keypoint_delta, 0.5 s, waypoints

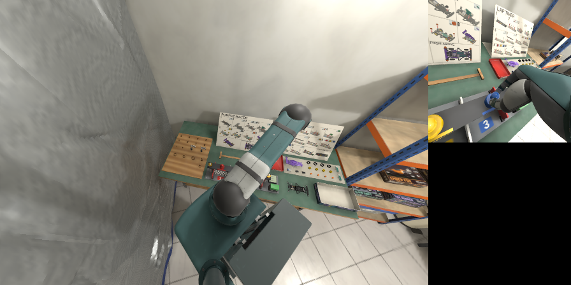R 292 898 416, -15 97 21, 90 4 44, 7, tips 16 32 124, 16 62 126, 7 45 65. Base. Camera 1053, 0 81 59, 100 0 0

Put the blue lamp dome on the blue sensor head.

R500510500506500503494499497t501506498i501494498m500500500 B500500500
